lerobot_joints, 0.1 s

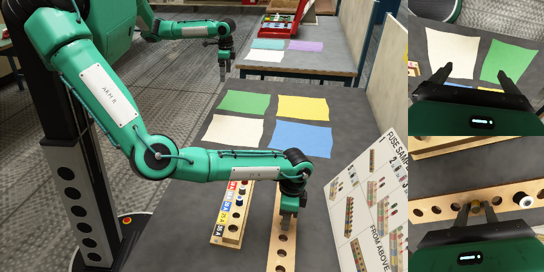R joints 37 18 -44 56 38 -78 31, 649 -240 842, -1 0 -100, 15 99 0, 37. L joints -5 52 -3 112 52 -97 10, 428 458 1022, 1 0 -100, 16 99 0, 110. Torso joints 886. Base. Camera 501 -901 1555, -11 84 -54, 99 12 -3
{"right_j1.pos": 36.6, "right_j2.pos": 18.5, "right_j3.pos": -43.7, "right_j4.pos": 56.1, "right_j5.pos": 37.6, "right_j6.pos": -78.0, "right_j7.pos": 30.8, "right_grip.pos": 34, "left_j1.pos": -4.5, "left_j2.pos": 51.8, "left_j3.pos": -2.7, "left_j4.pos": 112.3, "left_j5.pos": 51.6, "left_j6.pos": -96.8, "left_j7.pos": 10.0, "left_grip.pos": 100, "t1.pos": 886.0, "forward.pos": 0.0, "left.pos": 0.0, "turn_left.pos": 0.0}

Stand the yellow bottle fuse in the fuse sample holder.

{"right_j1.pos": 36.6, "right_j2.pos": 18.5, "right_j3.pos": -43.7, "right_j4.pos": 56.2, "right_j5.pos": 37.6, "right_j6.pos": -78.1, "right_j7.pos": 30.9, "right_grip.pos": 30, "left_j1.pos": -4.5, "left_j2.pos": 51.8, "left_j3.pos": -2.7, "left_j4.pos": 112.3, "left_j5.pos": 51.6, "left_j6.pos": -96.8, "left_j7.pos": 10.0, "left_grip.pos": 100, "t1.pos": 886.0, "forward.pos": 0.0, "left.pos": 0.0, "turn_left.pos": 0.0}
